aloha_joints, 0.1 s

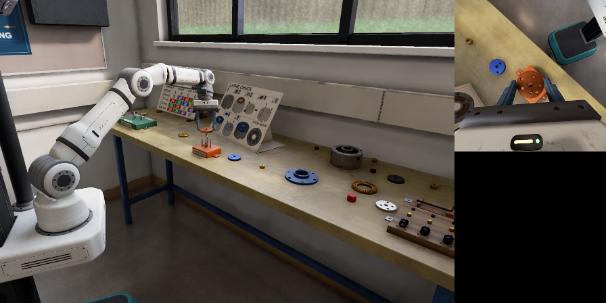R joints -31 48 52 -18 100 138, 624 266 985, -12 -42 -90, -96 28 0, 58. Torso joints 397. Base. Camera 258 -932 1357, 34 87 -36, 93 -36 1
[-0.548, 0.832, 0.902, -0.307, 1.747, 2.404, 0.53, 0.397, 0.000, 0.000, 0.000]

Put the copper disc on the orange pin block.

[-0.552, 0.851, 0.913, -0.302, 1.722, 2.426, 0.43, 0.397, 0.000, 0.000, 0.000]
